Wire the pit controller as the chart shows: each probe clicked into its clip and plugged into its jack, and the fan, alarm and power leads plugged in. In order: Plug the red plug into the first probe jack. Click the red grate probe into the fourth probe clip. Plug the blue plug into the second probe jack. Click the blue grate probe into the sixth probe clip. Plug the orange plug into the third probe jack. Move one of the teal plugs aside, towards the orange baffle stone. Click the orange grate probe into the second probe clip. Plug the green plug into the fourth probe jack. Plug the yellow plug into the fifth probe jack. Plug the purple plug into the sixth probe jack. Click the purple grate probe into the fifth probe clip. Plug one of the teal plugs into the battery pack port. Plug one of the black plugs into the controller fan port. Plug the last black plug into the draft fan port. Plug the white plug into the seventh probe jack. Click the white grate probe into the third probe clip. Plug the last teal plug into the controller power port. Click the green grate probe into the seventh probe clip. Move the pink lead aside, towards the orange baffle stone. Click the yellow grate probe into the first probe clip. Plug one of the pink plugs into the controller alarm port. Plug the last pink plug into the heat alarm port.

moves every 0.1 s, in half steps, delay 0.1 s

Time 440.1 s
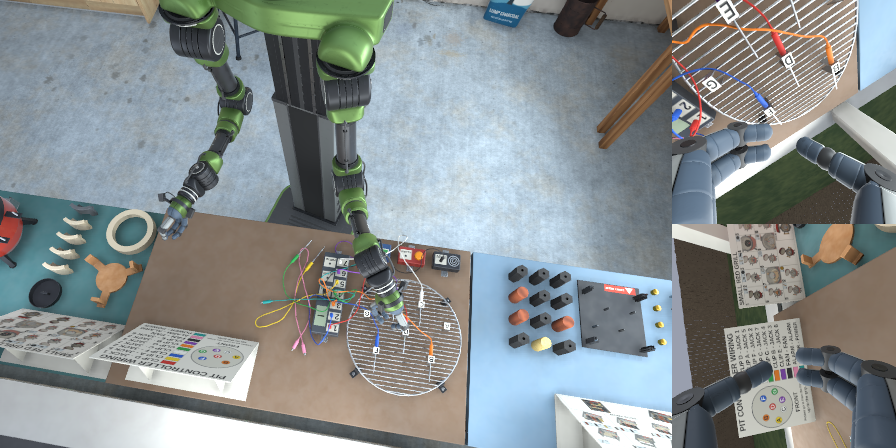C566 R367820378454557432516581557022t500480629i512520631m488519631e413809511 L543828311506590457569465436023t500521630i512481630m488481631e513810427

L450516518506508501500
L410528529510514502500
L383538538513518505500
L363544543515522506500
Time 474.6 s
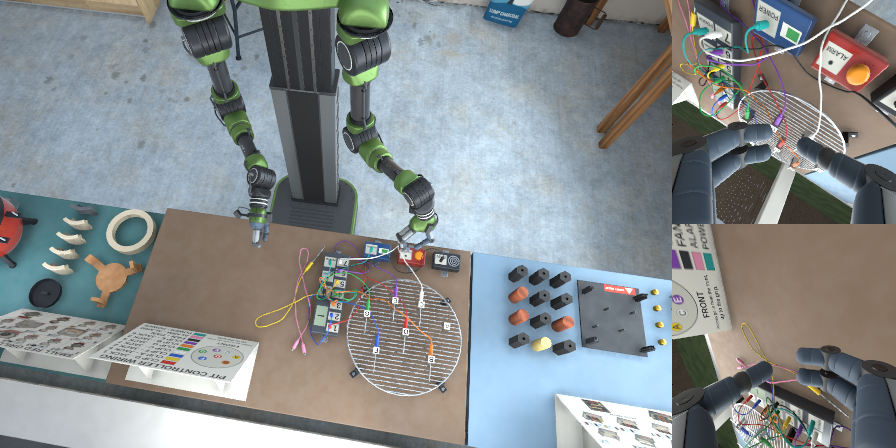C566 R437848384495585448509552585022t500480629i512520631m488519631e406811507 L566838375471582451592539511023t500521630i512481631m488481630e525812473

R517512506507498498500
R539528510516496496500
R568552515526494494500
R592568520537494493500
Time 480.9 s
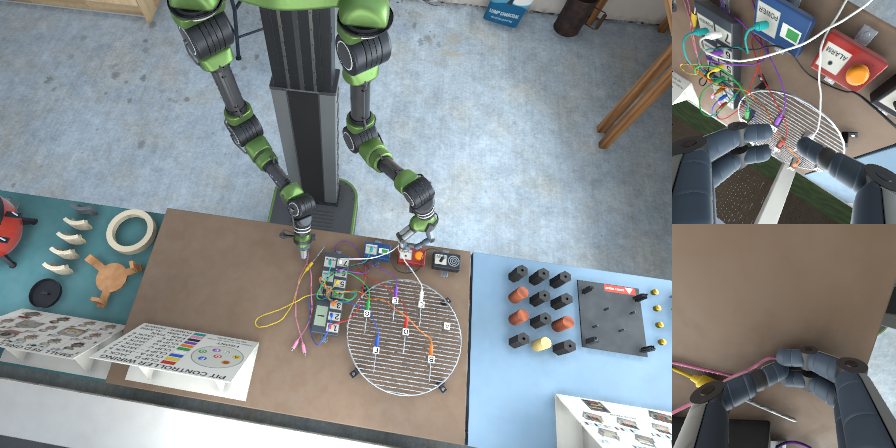C566 R473885394500600500501500600000t500496629i512502631m488502631e423811479 L566838376471582450592539511023t500521630i512481631m488481630e525812473

R500470502
R500468502
hold
hold
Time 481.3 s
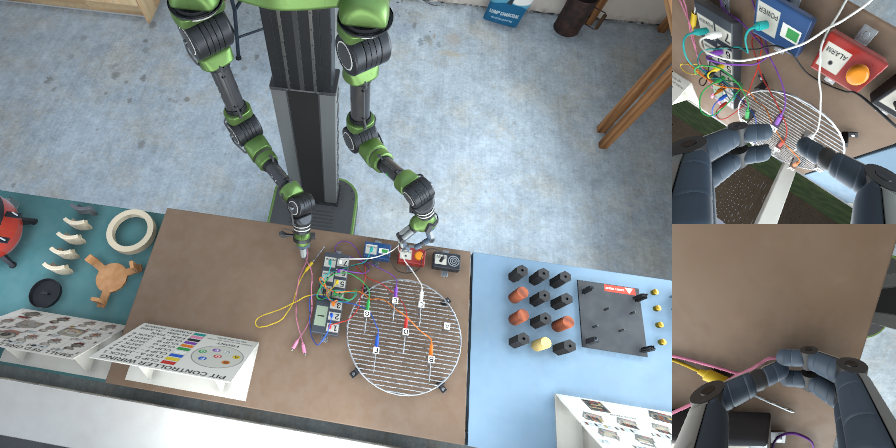C566 R473882394500600500501500600000t500496629i512502631m488502631e423811480 L566838375471582450592539511023t500521630i512481631m488481630e525812473

hold
hold
R500492502
R499484504
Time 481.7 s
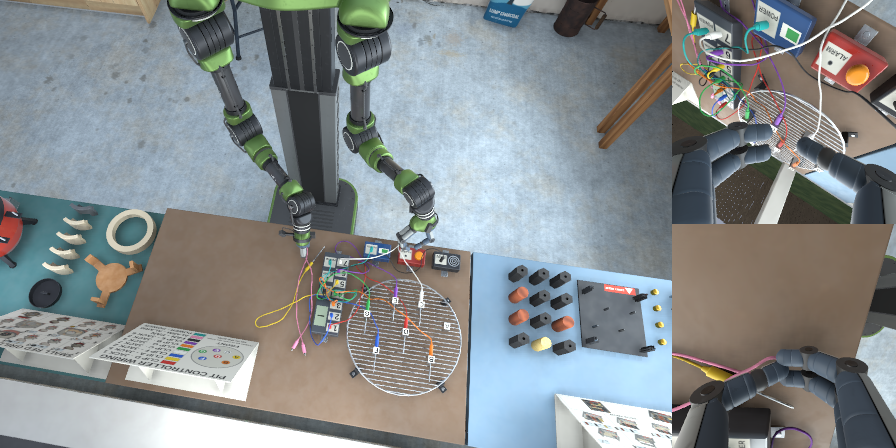C566 R473881394500600500501500600000t500496629i512502631m488502631e422811480 L566838376471582450592539511023t500521630i512481631m488481630e525812473

R500472506
R502464509
R501460511
R501460511
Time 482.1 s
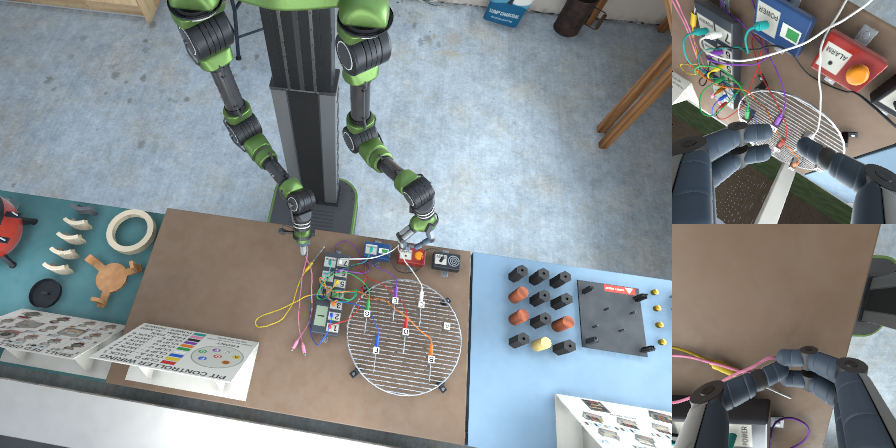C566 R474877395500600500501500600000t500496629i512502631m488502631e422811481 L566838376471582450592539511023t500521630i512481631m488481630e525812473

R500466508
R500474506
hold
hold
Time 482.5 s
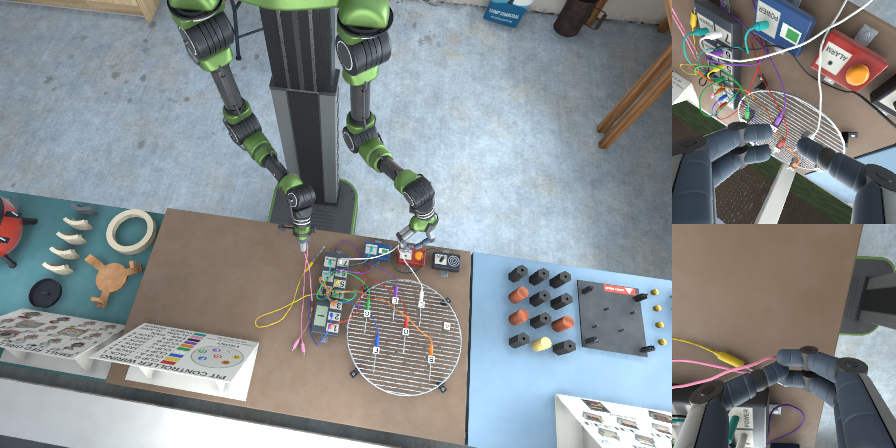C566 R474872396500600500501500600000t500496629i512502631m488502631e421811482 L566838376471582450592539511023t500521630i512481631m488481630e525812473

hold
hold
R500486506499500498500
R502472509497498497500
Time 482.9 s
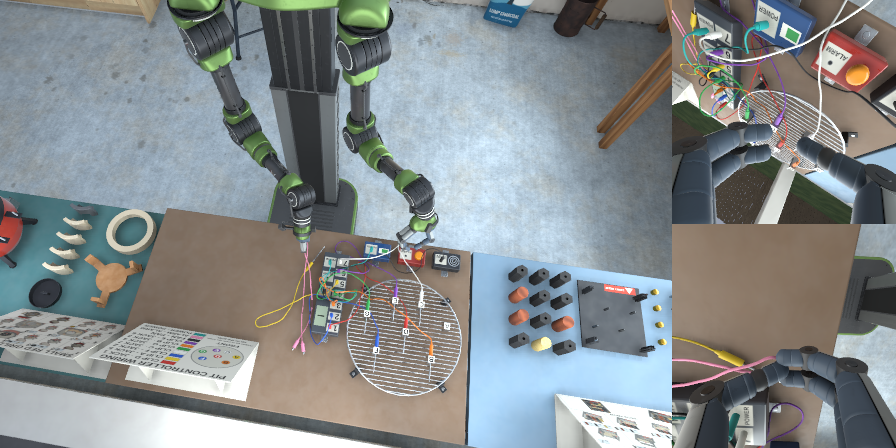C566 R474871396500600500501500600000t500496629i512502631m488502631e421811482 L566838376471582450592539511023t500521630i512481631m488481630e525812473

R504454516493498494500
R505440520489496493500
R506432524488496491500
R508428525486496490500
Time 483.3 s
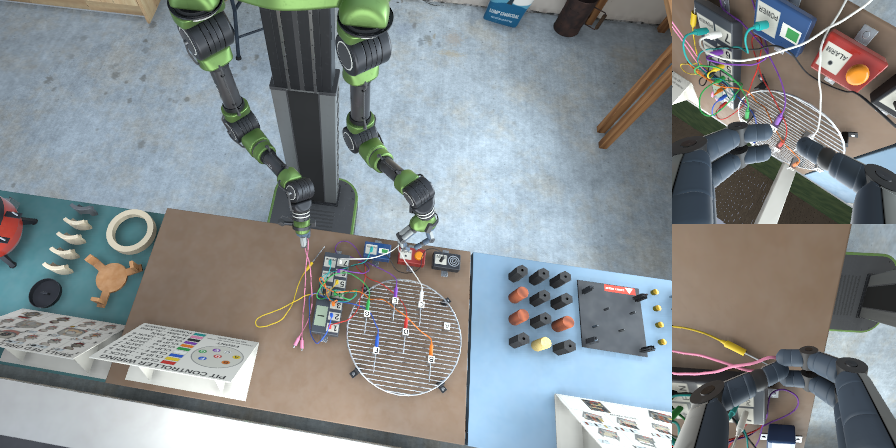C566 R475864398503600496500504600000t500496629i512502631m488502631e420811485 L566838375471582450592539511023t500521630i512481631m488481630e525812473

R508426525488496491500
R508426525488496491500
R508426525488494491500
R508426525488494489500
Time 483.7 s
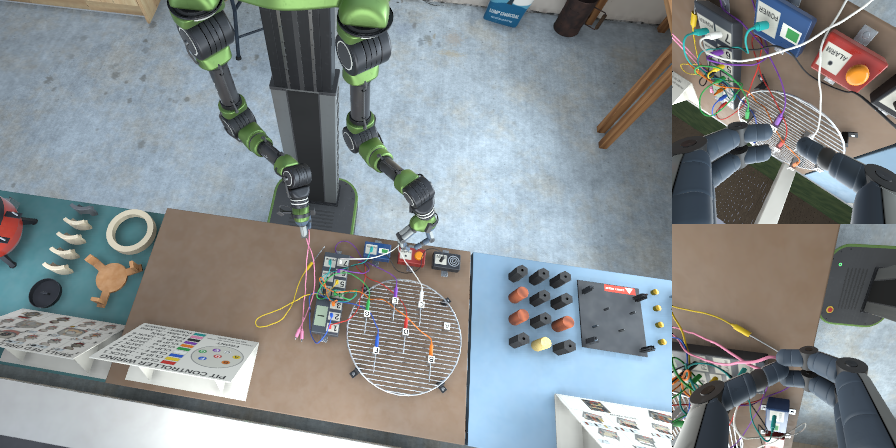C566 R477852402509599489498511599000t500496629i512502631m488502631e416812489 L566838376471582450592539511023t500521630i512481631m488481630e525812473

R508426525486494488500
R508426525486496488500
R508426525486496488500
R506428524488496489500
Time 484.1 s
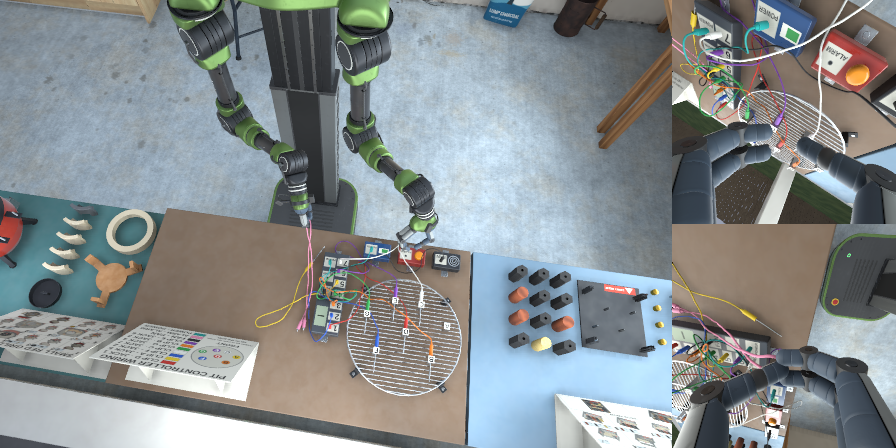C566 R478840405515597482496519598000t500496629i512502631m488502631e413812493 L566838376471582450592539511023t500521630i512481631m488481630e525812473

R506428524488494489500
R506432524490494489500
R505444520492496490500
R505460514494496492500
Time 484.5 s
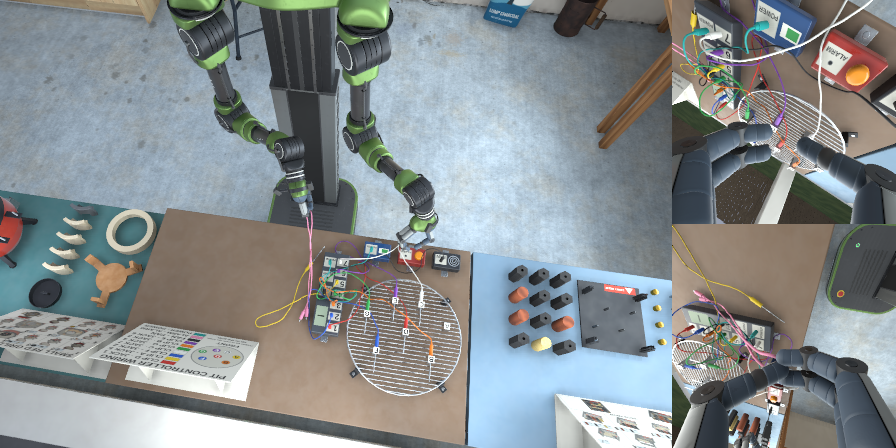C566 R480829409522595477494525597000t500496629i512502631m488502631e410812496 L566838376471582450592539511023t500521630i512481631m488481630e525812473

R502476509
hold
hold
hold
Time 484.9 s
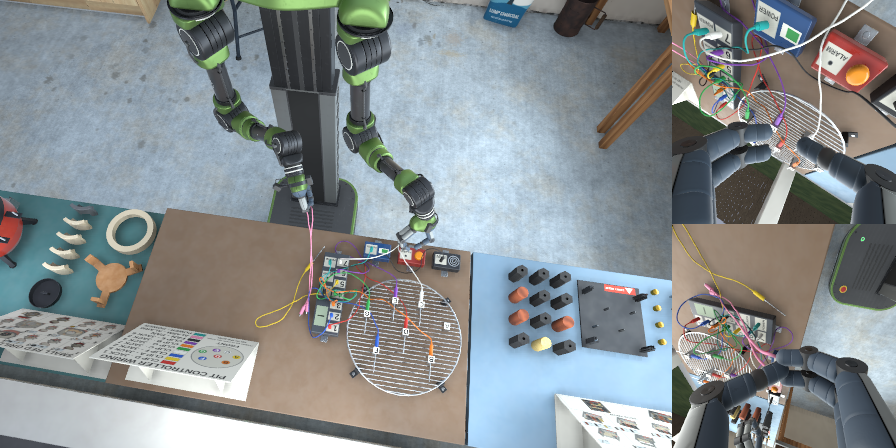C566 R480825410524594475494527596000t500496629i512502631m488502631e409812497 L566838376471582450592539511023t500521630i512481631m488481630e525812473

hold
hold
hold
hold
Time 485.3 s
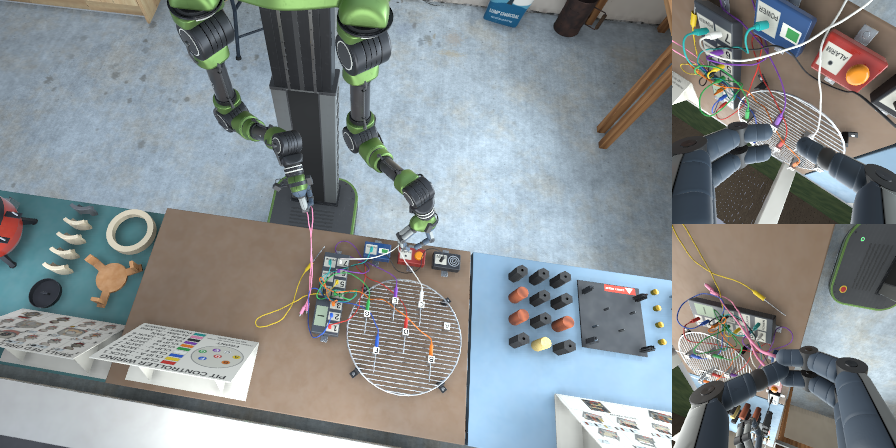C566 R480825410525594475494527596000t500496629i512502631m488502631e409812497 L566838376471582450592539511023t500521630i512481631m488481630e525812473

hold
hold
hold
hold
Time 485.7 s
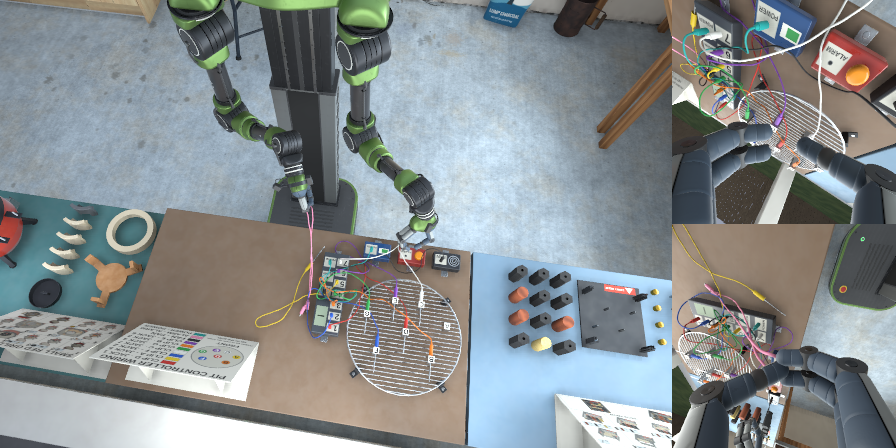C566 R480825410525594475494527596000t500496629i512502631m488502631e409812497 L566838376471582450592539511023t500521630i512481631m488481630e525812473

hold
hold
hold
hold
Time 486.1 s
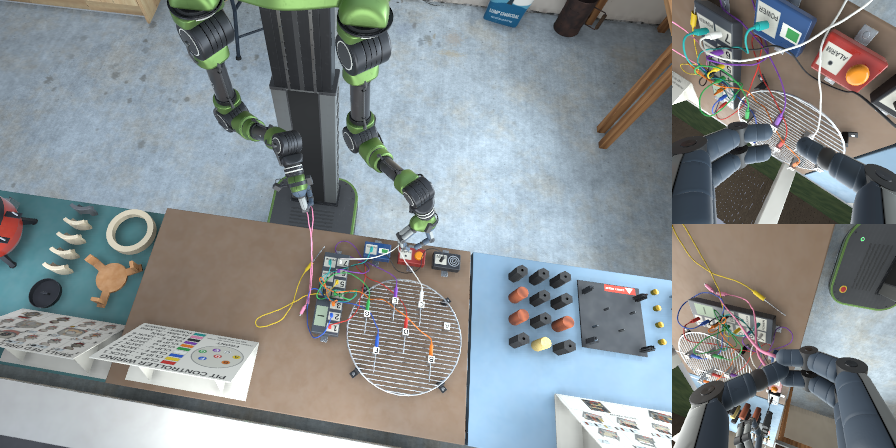C566 R480825410525594475494527596000t500496629i512502631m488502631e409812497 L566838376471582450592539511023t500521630i512481631m488481630e525812473

hold
R500488500497502497500
R501476496495502497500
R502458490491502494500
R503444486490502491500
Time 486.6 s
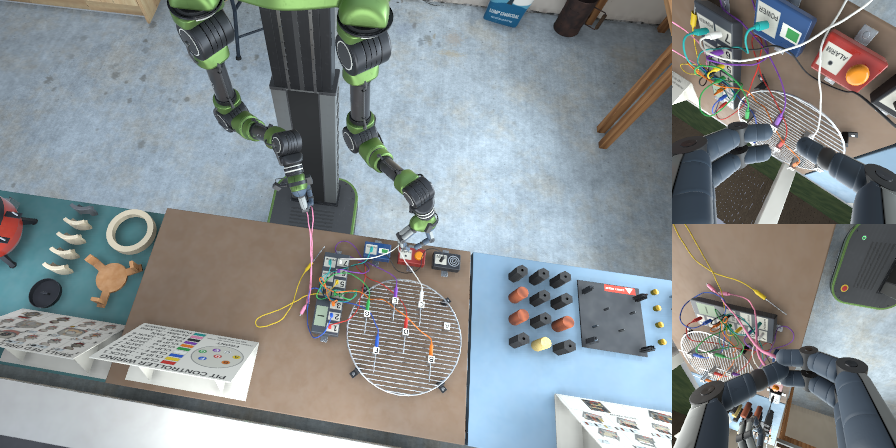C566 R480824409525593474494528596000t500496629i512502631m488502631e410812496 L566838376471582450592539511023t500521630i512481631m488481630e525812473

R502436484486502488500
R503432482486502488500
R503432482486504488500
R501432480486504488500
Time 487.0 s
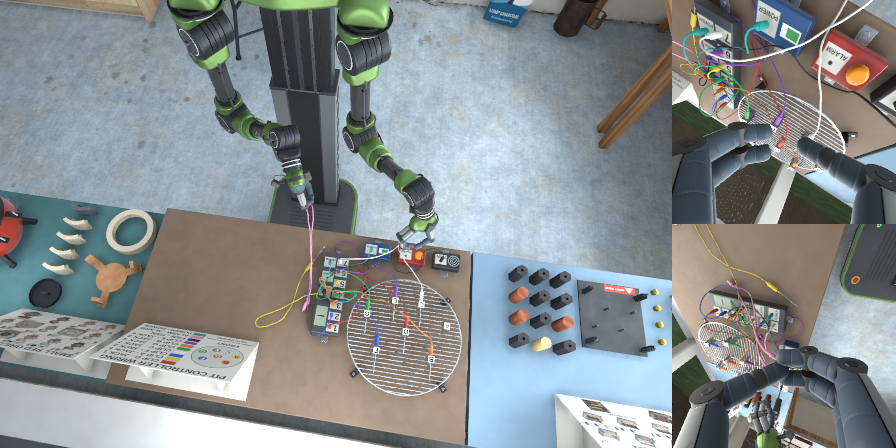C566 R481814406530590468497534594000t500496629i512502631m488502631e411812495 L566838376471582450592539511023t500521630i512481631m488481630e525812473

R502432478486504488500
R500432475486504488500
R498432475486504488500
R498434475485504488500
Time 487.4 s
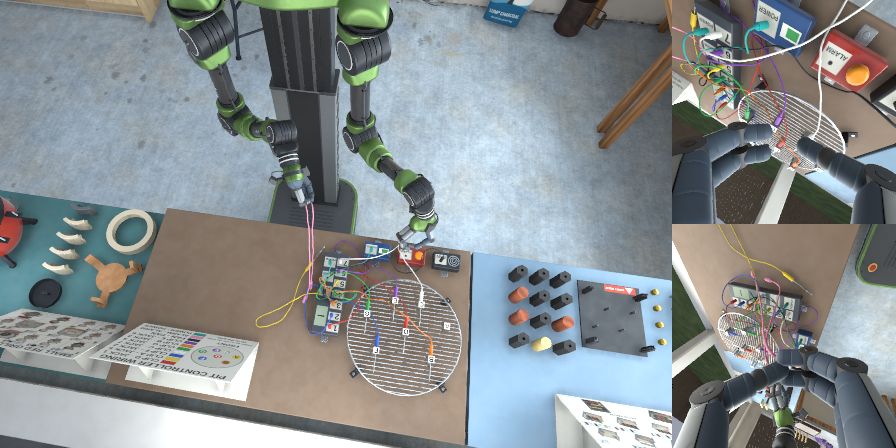C566 R482804402535585461502541591000t500496629i512501631m488502631e414812492 L566838376471582450592539511023t500521630i512481631m488481630e525812473

R496434474485504488500
R496434474486506490500
R496434474486506490500
R498434475486506490500
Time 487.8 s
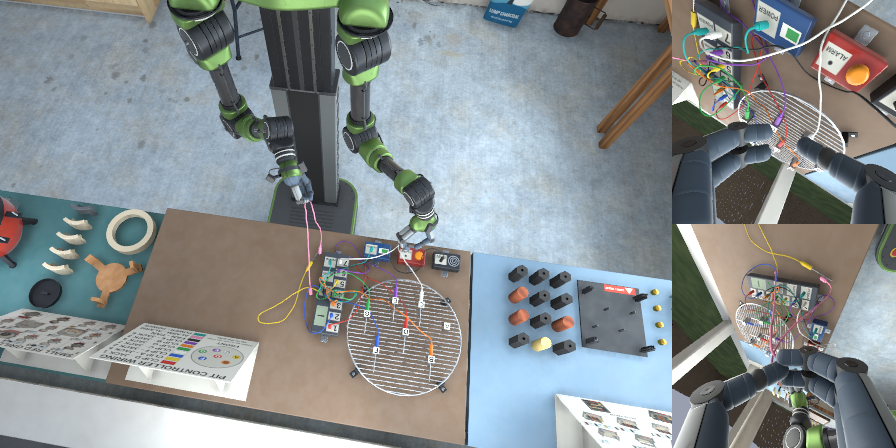C566 R482794398539580455506547588000t500496629i512501631m488502631e417812489 L566838376471582450592539511023t500521630i512481631m488481630e525812473

R499434473486504488500
R499434473486504488500
R496436474486504490500
R498440477486504490500
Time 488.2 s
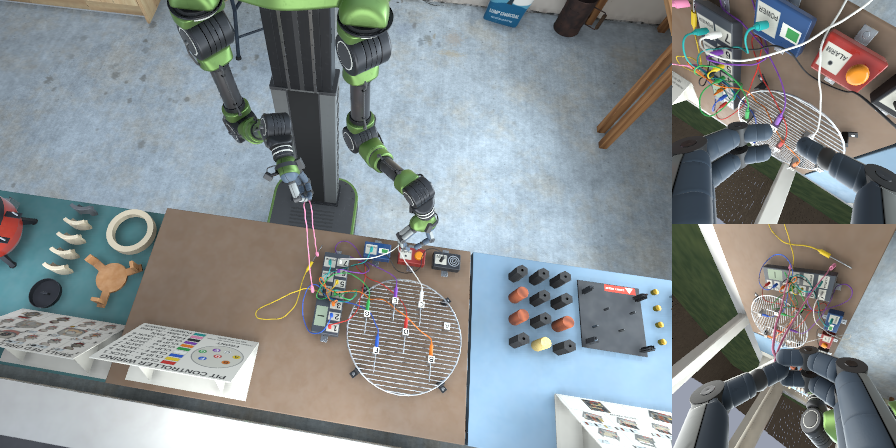C566 R482784393542574448511553584000t500496629i512501631m488502631e421811484 L566838376471582450592539511023t500521630i512481631m488481630e525812473

R497450481489504493500
R497464487491504494500
R498478493495502497500
hold
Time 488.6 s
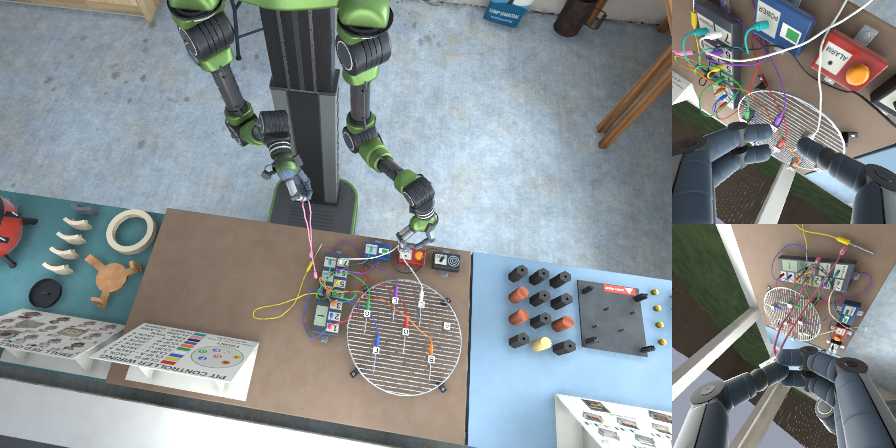C566 R482775389544569442516557580000t500496629i512501631m488502631e424810480 L566838376471582450592539511023t500521630i512481631m488481630e525812473

R498494501
hold
hold
hold
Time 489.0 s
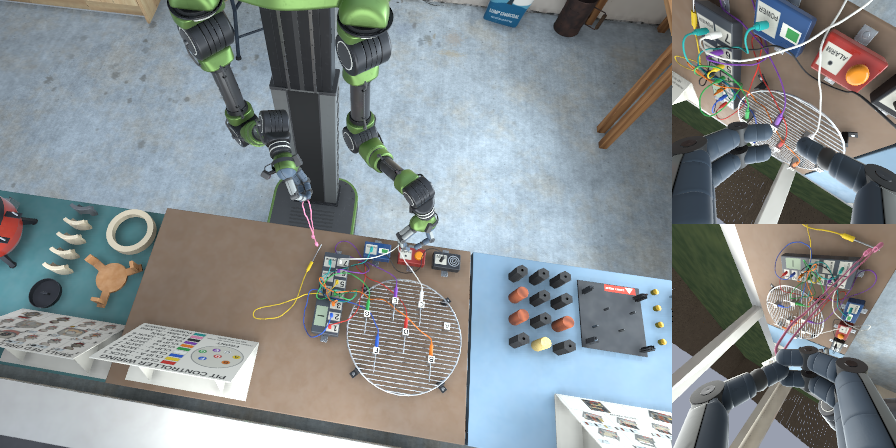C566 R482773388545567441517559579000t500496629i512501631m488502631e424810479 L566838376471582450592539511023t500521630i512481631m488481630e525812473

hold
hold
R497498505
hold
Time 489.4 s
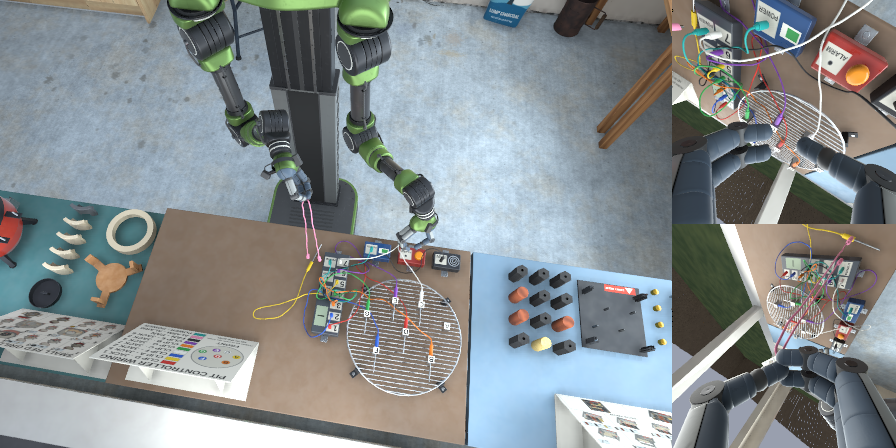C566 R482773388545567441517559579000t500496629i512501631m488502631e424810479 L566838376471582450592539511023t500521630i512481631m488481630e525812473

hold
hold
hold
hold
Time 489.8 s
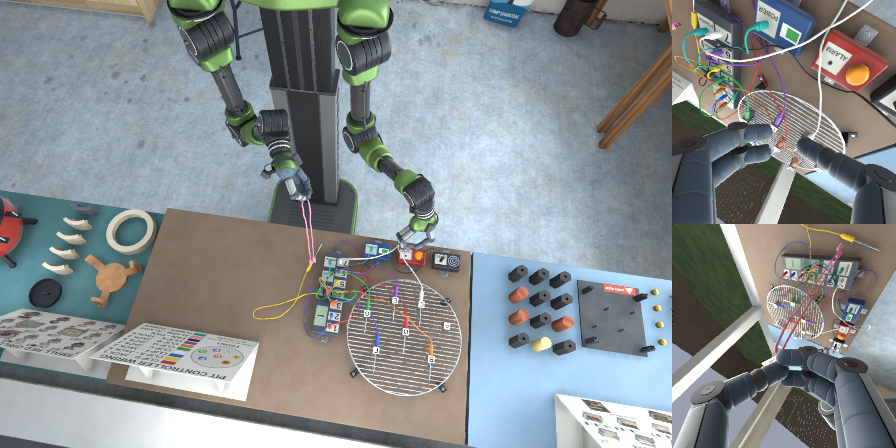C566 R482772388545567441517559579000t500496629i512501631m488502631e424810479 L566838376471582450592539511023t500521630i512481631m488481630e525812473

hold
hold
hold
hold
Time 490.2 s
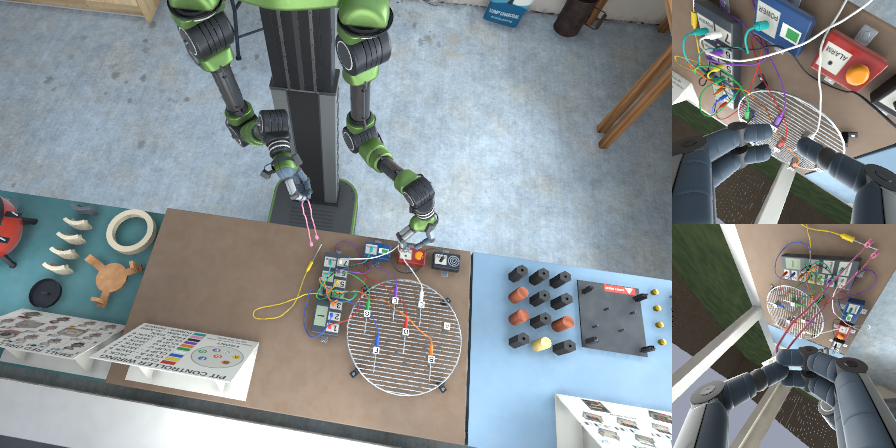C566 R482772388545567441517559579000t500496629i512501631m488502631e424810479 L566838376471582450592539511023t500521630i512481631m488481630e525812473

hold
hold
hold
hold
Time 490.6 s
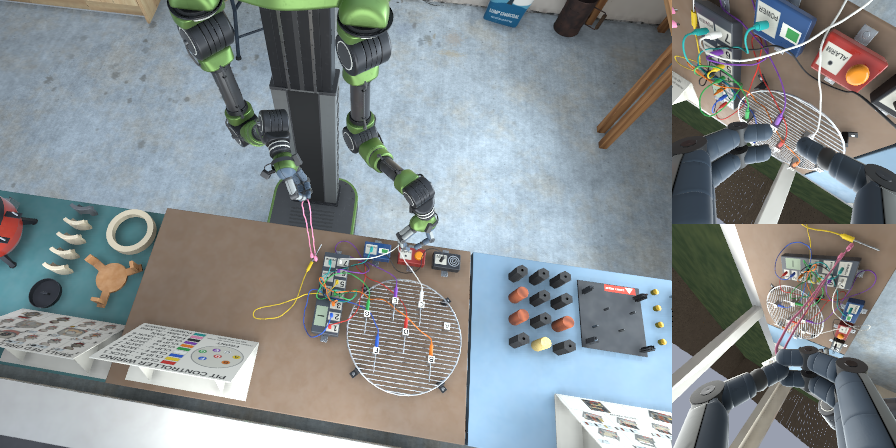C566 R482772388545567441517559579000t500496629i512501631m488502631e424810479 L566838376471582450592539511023t500521630i512481631m488481630e525812473

hold
hold
hold
hold
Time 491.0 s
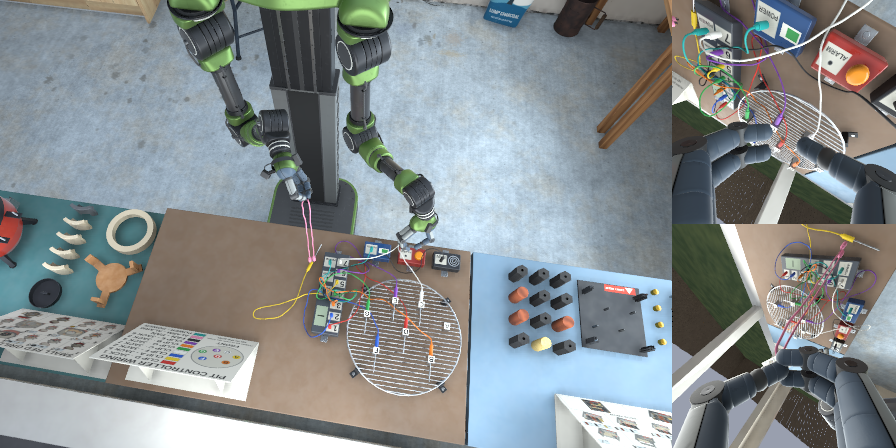C566 R482772388545567441517559579000t500496629i512501631m488502631e424810479 L566838376471582450592539511023t500521630i512481631m488481630e525812473

hold
hold
hold
hold
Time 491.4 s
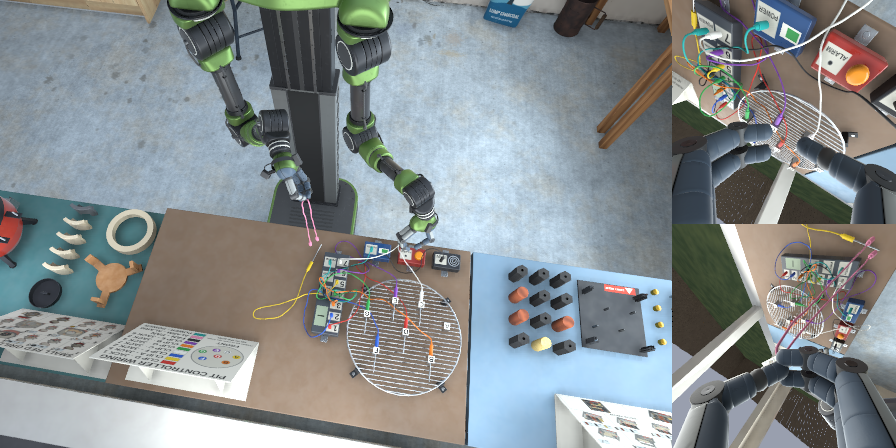C566 R482772388545567441517559579000t500496629i512501631m488502631e424810479 L566838376471582450592539511023t500521630i512481631m488481630e525812473

hold
hold
hold
hold
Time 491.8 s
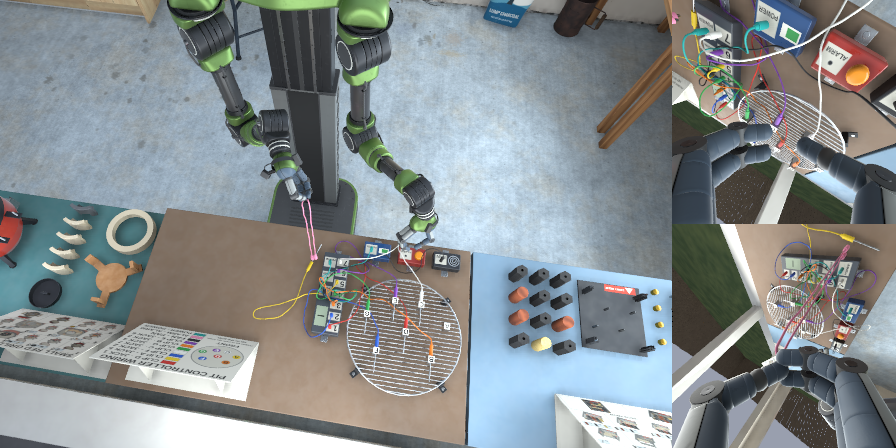C566 R482772388545567441517559579000t500496629i512501631m488502631e424810479 L566838376471582450592539511023t500521630i512481631m488481630e525812473

hold
hold
hold
hold
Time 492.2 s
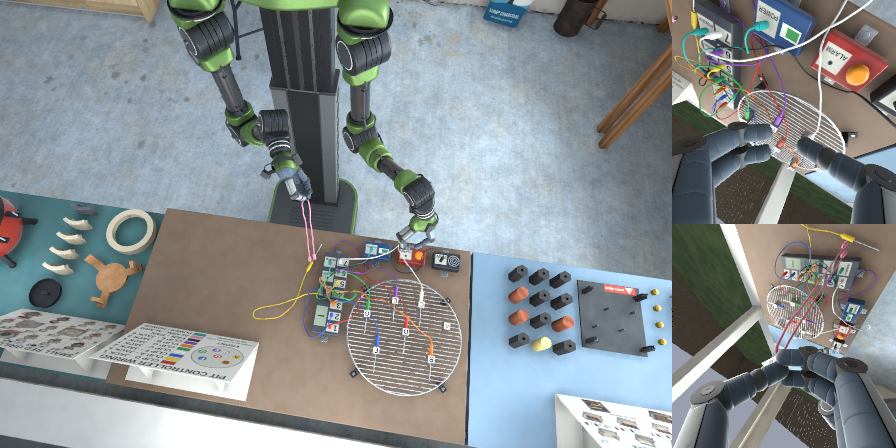C566 R482772388545567441517559579000t500496629i512501631m488502631e424810479 L566838376471582450592539511023t500521630i512481631m488481630e525812473

hold
hold
hold
hold
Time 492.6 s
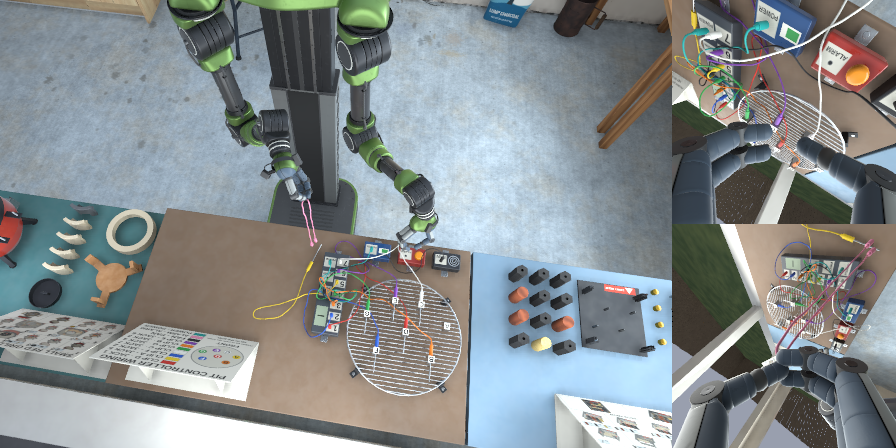C566 R482772388545567441517559579000t500496629i512501631m488502631e424810479 L566838376471582450592539511023t500521630i512481631m488481630e525812473

R488500505502504492500
R476500506504506485500
R458500510507510473500
R445498513509514463500
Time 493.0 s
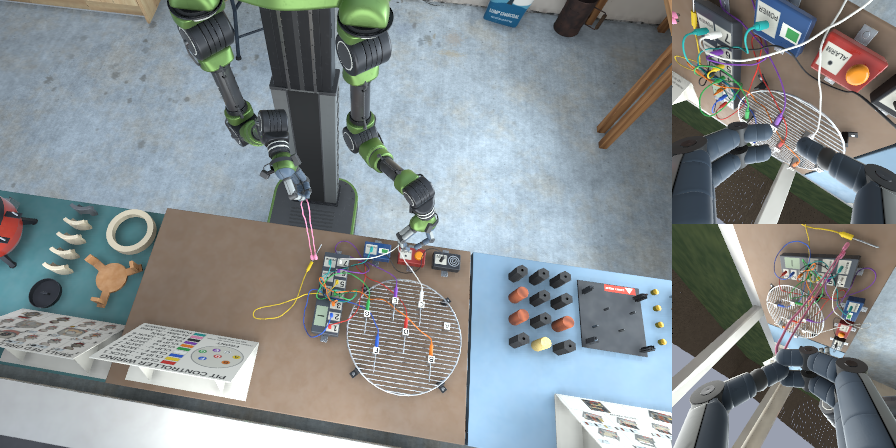C566 R481773389546566441520557580000t500496629i512501631m488502631e423811480 L566838375471582450592539511023t500521630i512481631m488481630e525812473

R437502511510520459500
R437506504509524457500
R441510497507522456500
R446512492504518453500
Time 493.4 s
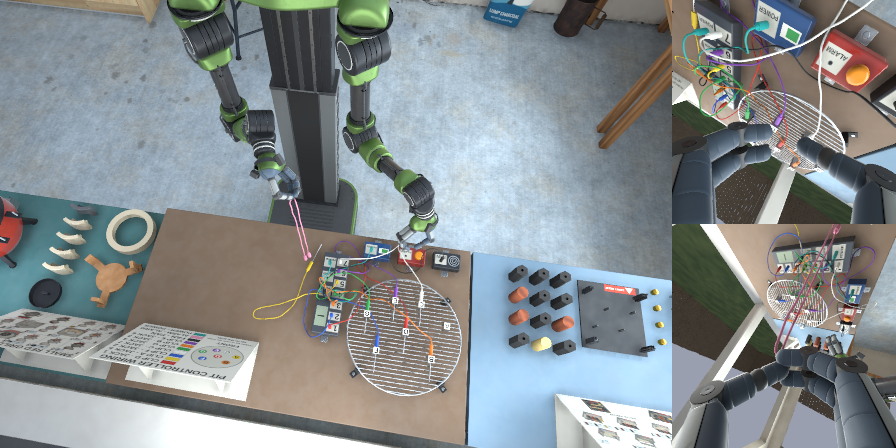C566 R472773389554559440538547580000t500496629i512501631m488502631e417812486 L566838376471582450592539511023t500521630i512481631m488481630e525812473

R454512494500512452500
R459508500498508450500
R464506505498504450500
R465502509501502449500
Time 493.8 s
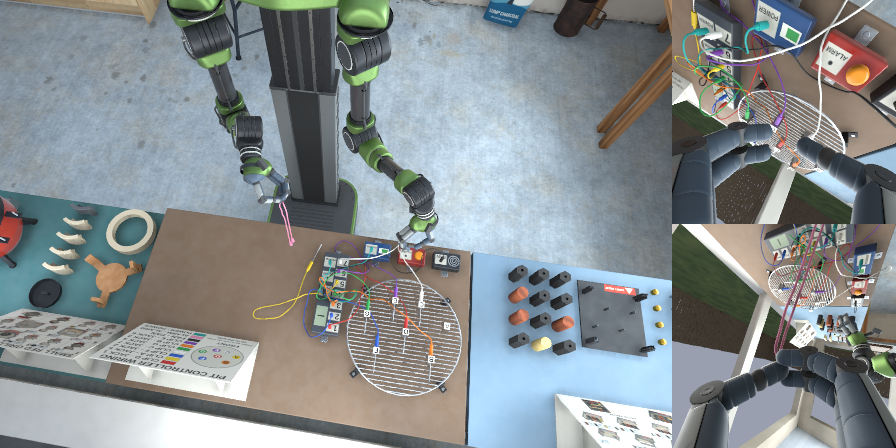C566 R464775388562545436555533577000t500496629i512501631m488502631e412812496 L566838376471582450592539511023t500521630i512481631m488481630e525812473

R464500511501504449500
R460500512503506449500
R455500513503508449500
R451500514505510450500
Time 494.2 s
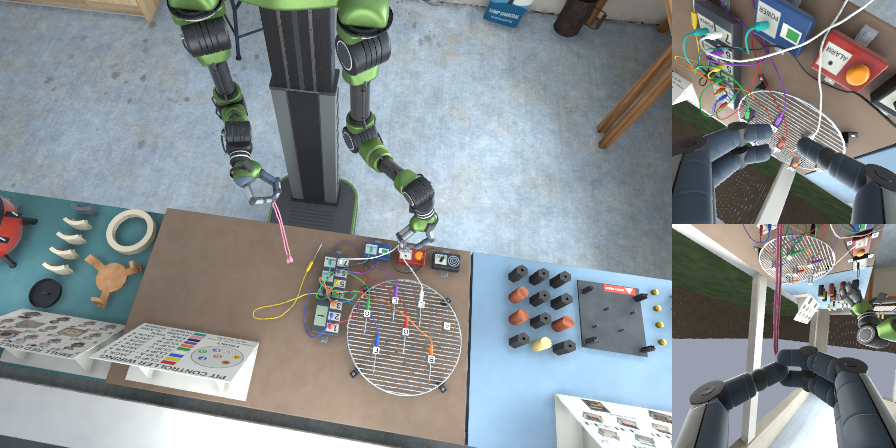C566 R459774389571526435564515576000t500496629i512501631m488502631e409811507 L566838376471582450592539511023t500521630i512481631m488481630e525812473

R449500514507512450500
R448500509510512453500
R450500504514512454500
R449500497518512455500
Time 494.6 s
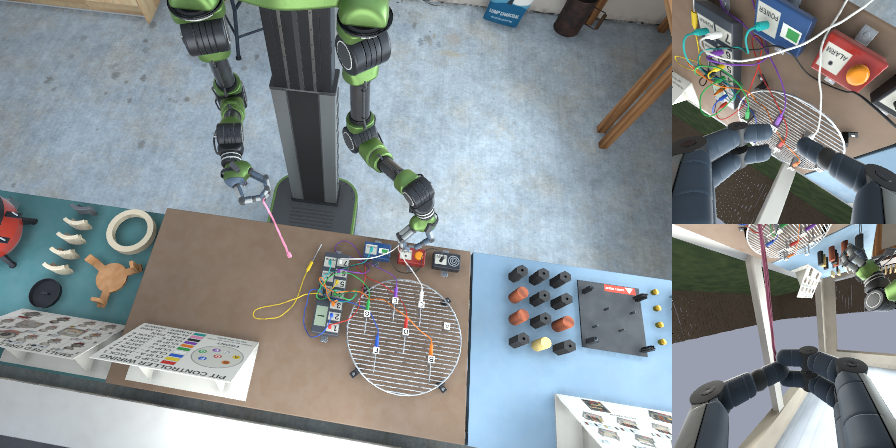C566 R451774391572509432569493572000t500496629i512501631m488502631e408809516 L566838376471582450592539511023t500521630i512481631m488481630e525812473

R448502495522512456500
R446506494526512457500
R441514495527514459500
R441520497528516462500
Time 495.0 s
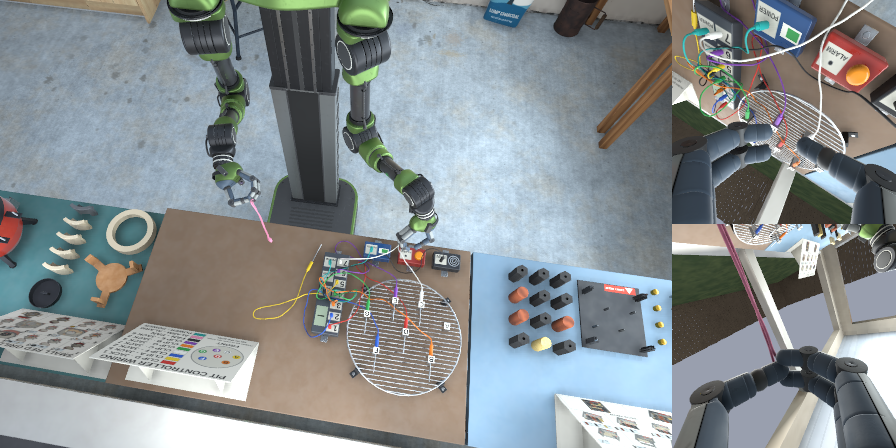C566 R444774390569500428569471566000t500496629i512501631m488502631e411809518 L566838376471582450592539511023t500521630i512481631m488481630e525812473

R438528499531520467500
R438534499532524471500
R440540499533528475500m500489493
R442544502532532479500
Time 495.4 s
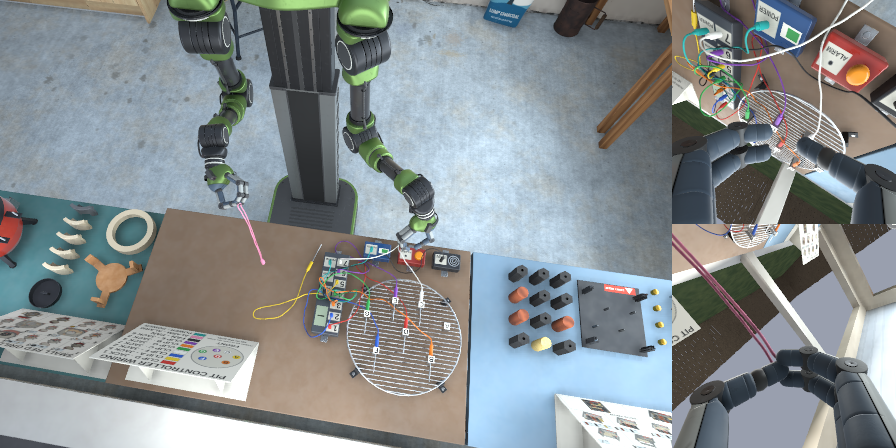C566 R433779388561499421566444551000t500496629i512501631m488502631e414809518 L566838376471582450592539511023t500521630i512481631m488481630e525812473

R445544504532536479500
R447542507530538481500
R450540508528538478500
R452538508525536475500
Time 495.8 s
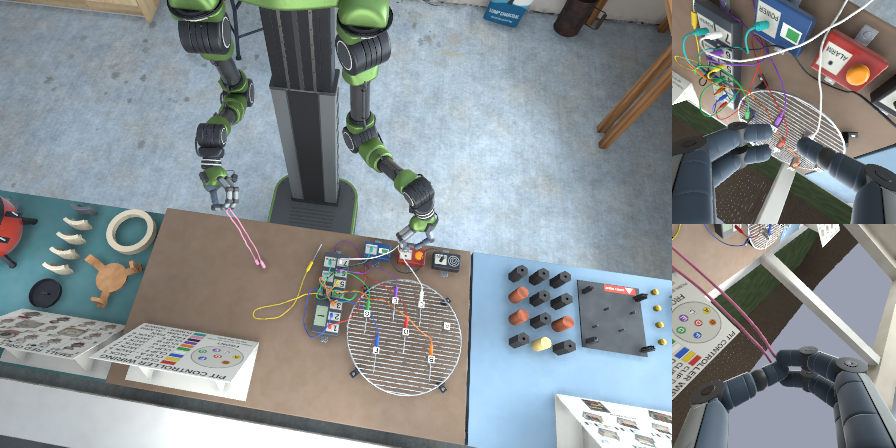C566 R423786388546508411565430527000t500496629i512501631m488502631e415809519 L566838376471582450592539511023t500521630i512481631m488481630e525812473

R455536505522536471500
R458536502519534468500
R459536498513534464500
R460538494509532463500
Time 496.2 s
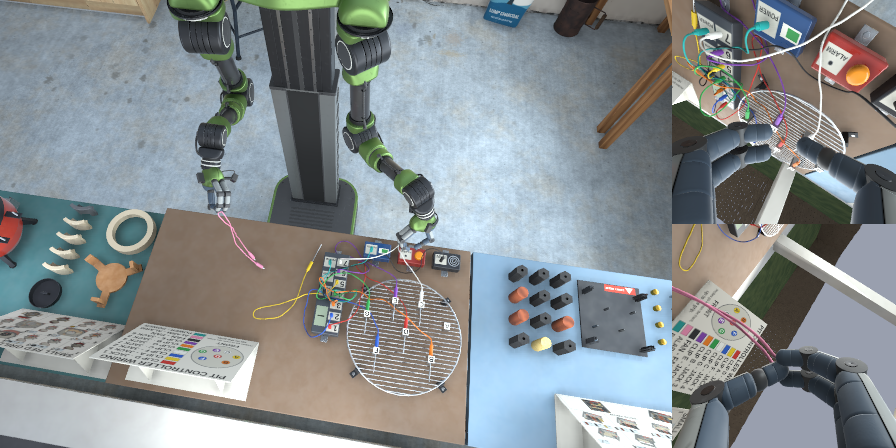C566 R416792388529514405557418505000t500496629i512501631m488501631e414809519 L566838376471582450592539511023t500521630i512481631m488481630e525812473

R461540492506532460500
R463540491506532460500
R463540491504532462500
R463540491502534461500
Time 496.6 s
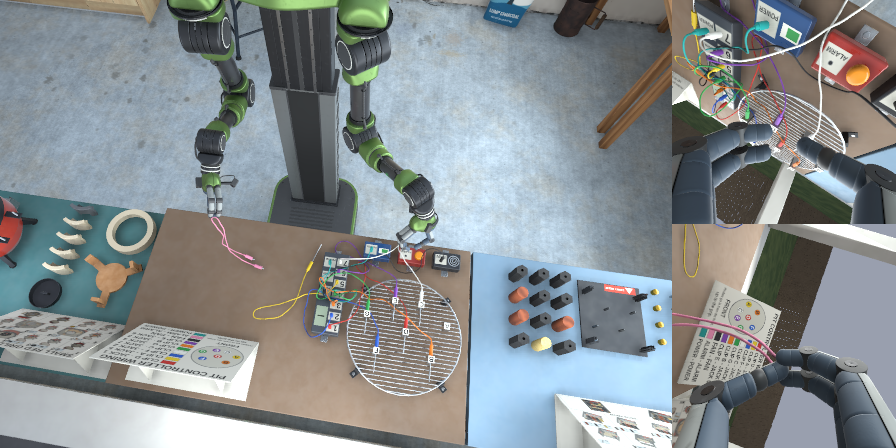C566 R409799386515514402538408492000t500496629i512501631m488501631e415809518 L566838376471582450592539511023t500521630i512481631m488481630e525812473

R463540491499534463500
R463540491497534462500
R463540492497534462500
R463540492495534462500
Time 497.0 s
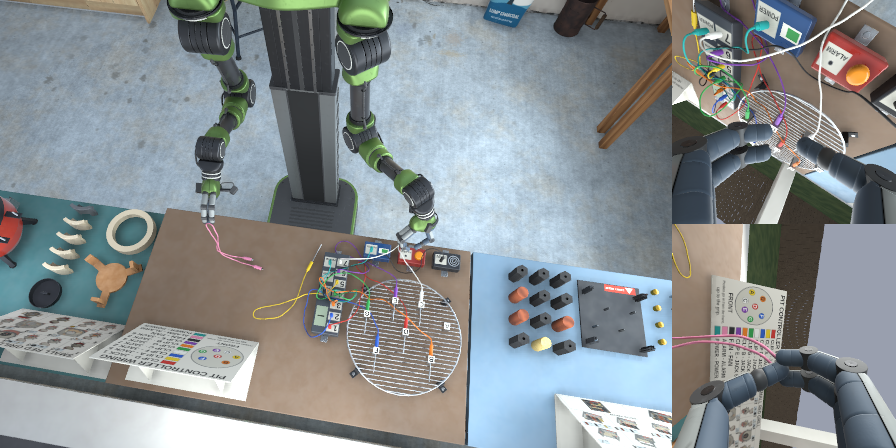C566 R403805384499513401515402487000t500496629i512501631m488501631e416809518 L566838376471582450592539511023t500521630i512481631m488481630e525812473

R463540492493534461500
R463540492491532463500
R462540494491532463500
R466538495491530465500
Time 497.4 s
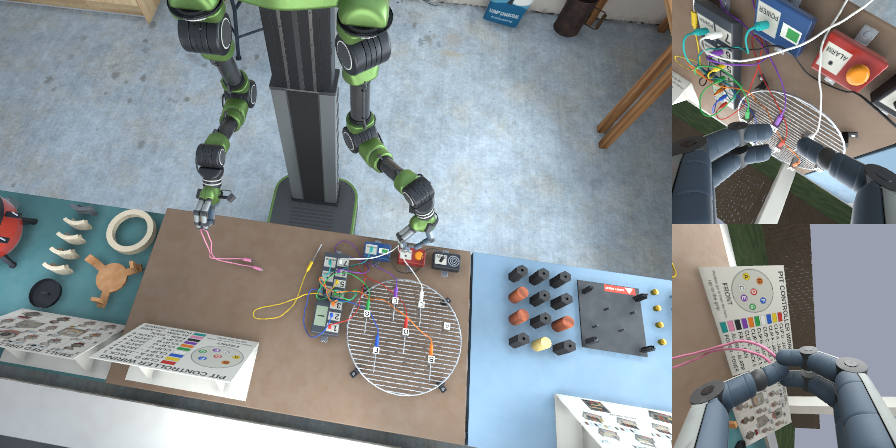C566 R397812382483512402491401489000t500496629i512501631m488501631e416809518 L566838376471582450592539511023t500521630i512481631m488481630e525812473

R476528498492524473500
R485516500
hold
hold
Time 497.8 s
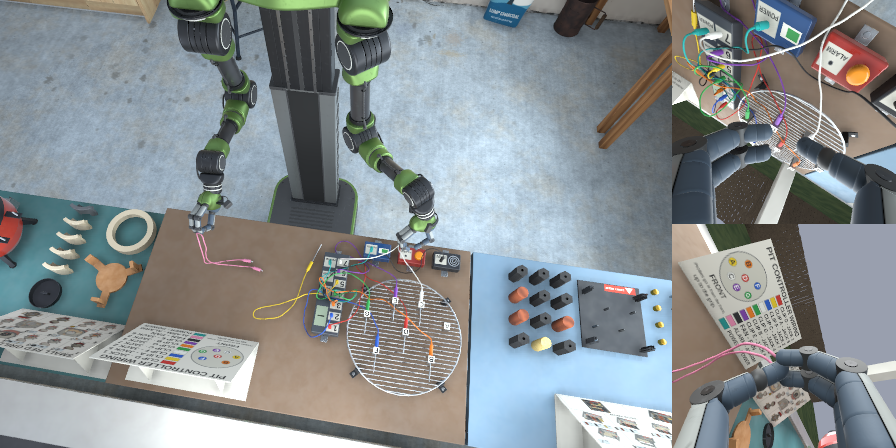C566 R392817381472512405474403496000t500496629i512501631m488501631e417809518 L566838375471582450592539511023t500521630i512481631m488481630e525812473

hold
hold
hold
hold
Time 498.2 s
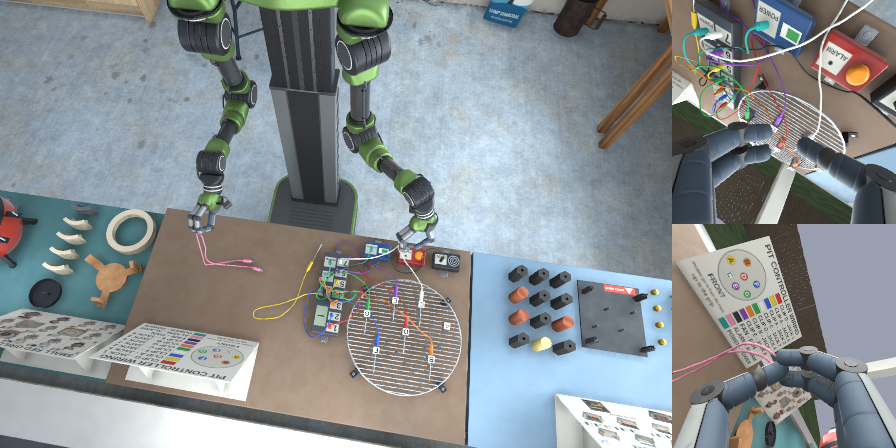C566 R392817381471512405474404496000t500496629i512501631m488501631e417809518 L566838376471582450592539511023t500521630i512481631m488481630e525812473

R489512501494510490500
R478526498489520479500
R468540496486528467500
R464544495487530464500
R465546493489530462500
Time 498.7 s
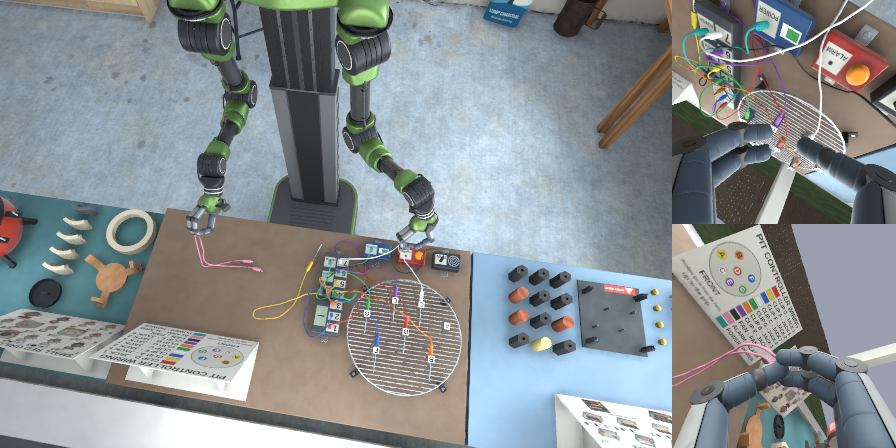C566 R389821381464511407465406502000t500496629i512501631m488501631e417809518 L566838376471582450592539511023t500521630i512481631m488481630e525812473

R465546491492530461500
R466544489496530460500
R464544487498532460500
R465542485498532458500
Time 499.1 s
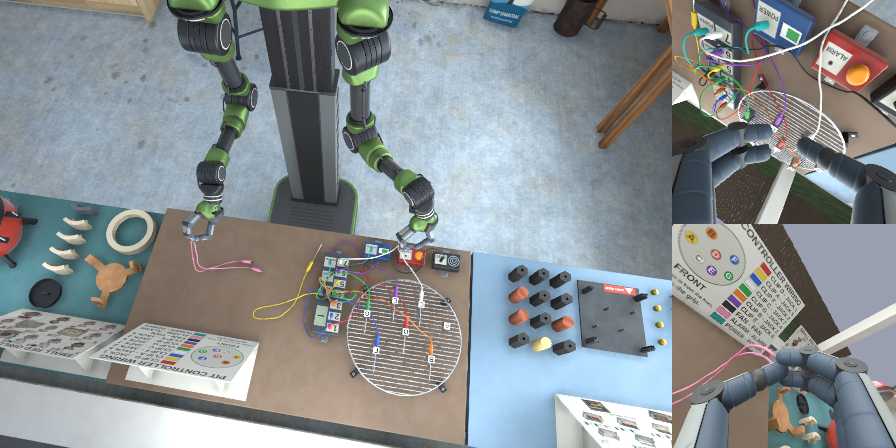C566 R383828379452516414447416514000t500496629i512501631m488501631e417810515 L566838376471582450592539511023t500521630i512481631m488481630e525812473

R465542485498532458500
R465542485498532460500
R467542485498532460500
R465542485498532460500
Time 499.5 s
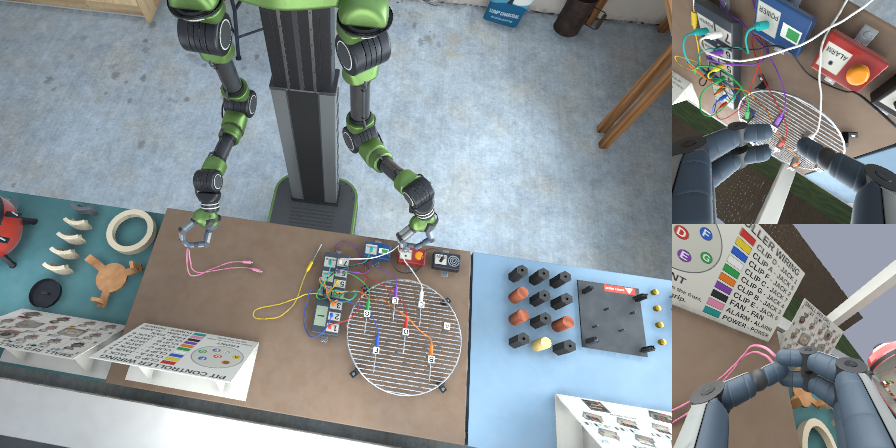C566 R377836377442527423433431526000t500496629i512501631m488501631e416811508 L566838375471582450592539511023t500521630i512481631m488481630e525812473

R467542485500532461500
R465542485500532461500
R467542485500532461500
R465540485498532460500
